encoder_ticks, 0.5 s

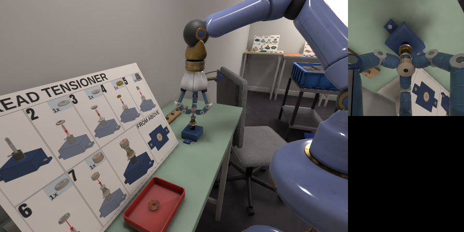R joints 74 48 82 109 -51 72 -63, 460 -127 94, 0 0 -100, 4 100 0, 21, tips 0 -19 131, 16 9 131, -16 8 131. Torso joints 507. Base. Camera 438 436 357, 14 -89 -44, -99 -15 -1
2891,2598,2977,3288,1469,2862,1332,21,0,-19,131,16,9,131,-16,8,131,507,0,0,2048

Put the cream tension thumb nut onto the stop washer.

2888,2603,2967,3294,1461,2852,1336,6,0,-15,129,10,6,127,-10,5,127,507,0,0,2048
